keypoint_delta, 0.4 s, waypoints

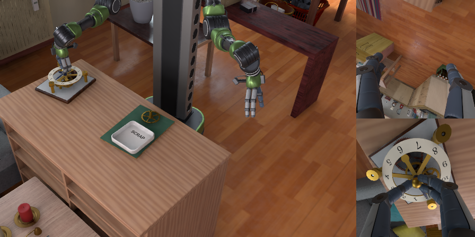R -515 1173 1647, 0 100 0, 63 0 -78, 11, tips 0 -15 144, 12 13 145, -12 14 145. L 354 1016 1205, 15 88 -45, 48 33 81, 126, tips 0 75 145, 12 -74 147, -12 -74 147. Base. Camera 2073, 3 67 74, 100 -4 0

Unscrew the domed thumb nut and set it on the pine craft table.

R500499498500501484499501517t500520490i500487494m500485494 L500500500500500499501500499 B500500500
